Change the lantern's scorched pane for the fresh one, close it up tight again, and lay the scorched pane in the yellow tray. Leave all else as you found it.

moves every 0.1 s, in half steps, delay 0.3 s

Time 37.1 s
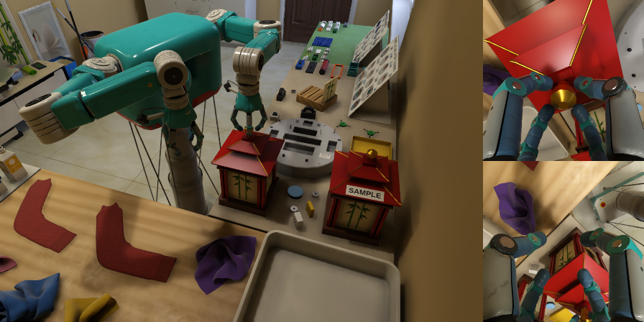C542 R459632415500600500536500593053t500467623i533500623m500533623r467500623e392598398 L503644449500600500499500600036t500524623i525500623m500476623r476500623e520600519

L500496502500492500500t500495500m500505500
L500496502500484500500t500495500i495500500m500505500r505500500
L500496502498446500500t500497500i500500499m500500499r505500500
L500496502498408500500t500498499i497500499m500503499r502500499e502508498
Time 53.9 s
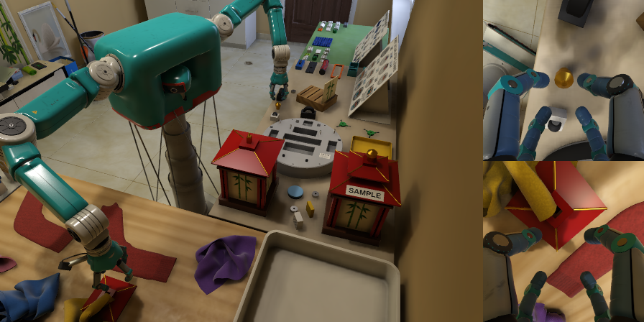C542 R412695361500600499531501595066t500460623i539500623m500539623r461500623e360614402 L541700593500600500575500566045t500529623i529500623m500471623r471500623e525594641

R580444580e532488492
R578446578
R580446580
R580444580
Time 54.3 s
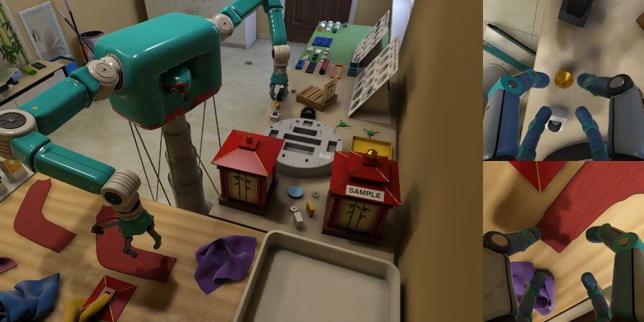C542 R430683378500600499532500595068t500459623i540500623m500540623r460500623e363611401 L541700593500600500575500566045t500529623i529500623m500471623r471500623e525594641

R578444580
R578446580500502500500
R580446580
R578446580e588490501
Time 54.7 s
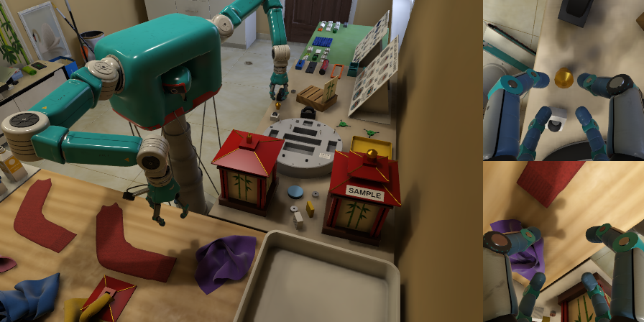C542 R447672395500600500532500595068t500459623i540500623m500540623r460500623e374610398 L541700593500600500575500566045t500529623i529500623m500471623r471500623e525594641

R578444580e594484509
R580444580e599482515
R578446580
R580444580
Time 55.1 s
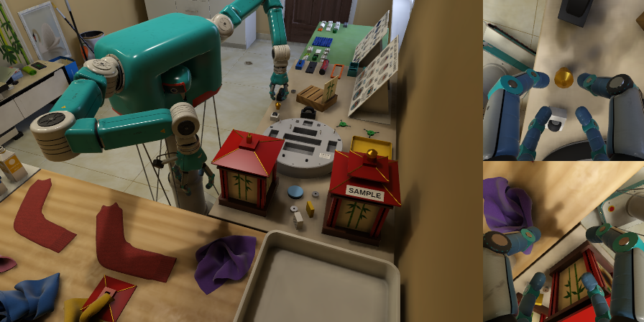C542 R465661412500600500532500595068t500459623i540500623m500540623r460500623e392609397 L541699593500600500575500566045t500529623i529500623m500471623r471500623e525594641

R578444580500502500500
R578446582
R578450580
R572468574
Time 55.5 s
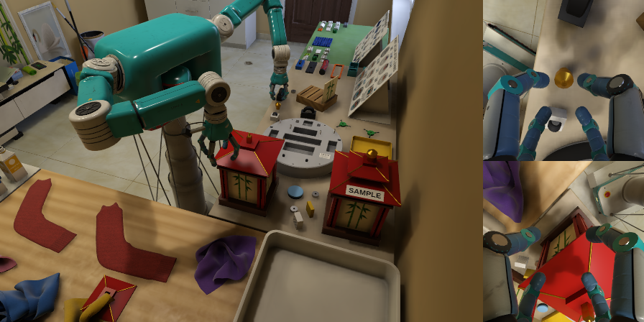C542 R483650429500600500533500595068t500459623i540500623m500540623r460500623e414605402 L541700593500600500575500566045t500529623i529500623m500471623r471500623e525594641

R561490563
R536512538
R513522515e512506509
R500516502
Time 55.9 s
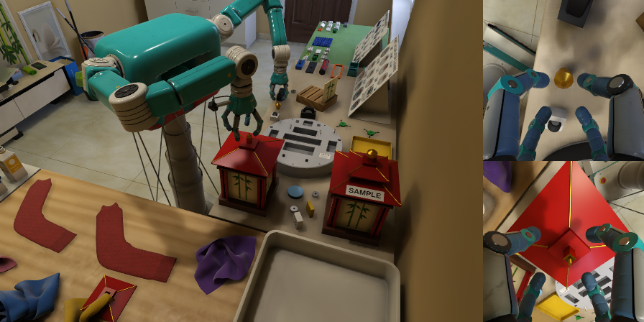C542 R499642446499600500533500594068t500459623i540500623m500540623r460500623e434601413 L541700593500600500575500566045t500529623i529500623m500471623r471500623e525594641

R498504502500500498500
hold
hold
R498508500500502500500
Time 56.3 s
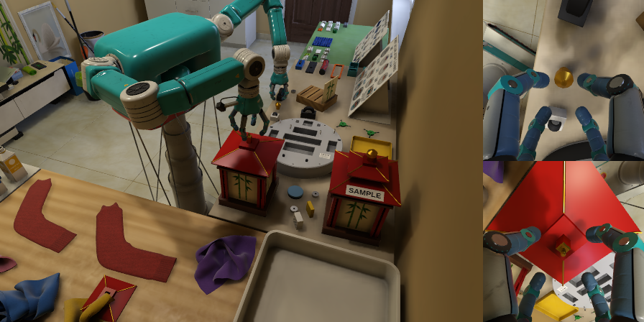C542 R503646449500600500533500594068t500459623i540500623m500540623r460500623e440602417 L541700593500600500575500566045t500529623i529500623m500471623r471500623e525594641

R498522500
R498536500
R498546500
R498542502
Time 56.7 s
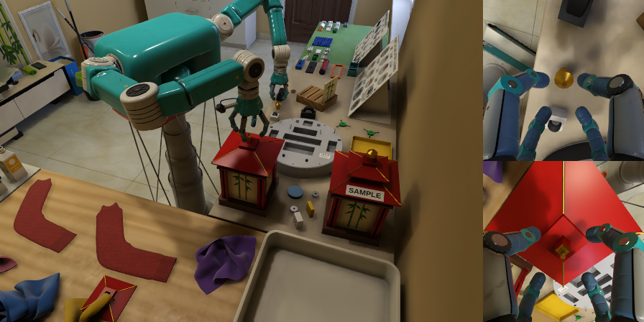C542 R503647449500600500534500594068t500459623i540500623m500540623r460500623e439602417 L541700593500600500575500566045t500529623i529500623m500471623r471500623e525594641

R498528502
R498512500
R498502500
hold
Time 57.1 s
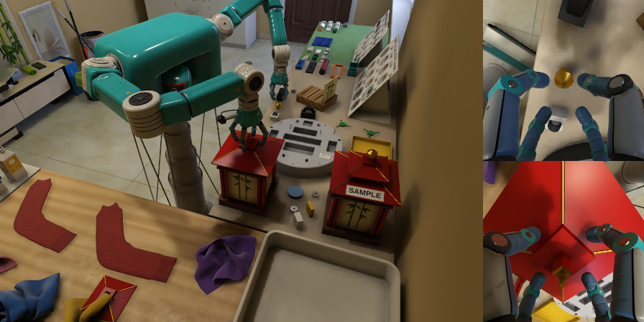C542 R503657449500600500534500594068t500459623i540500623m500540623r460500623e439608416 L541700593500600500575500566045t500529623i529500623m500471623r471500623e525594641

hold
Rt500505500i495500500m500495500r505500500
hold
Ri495500500r505500500
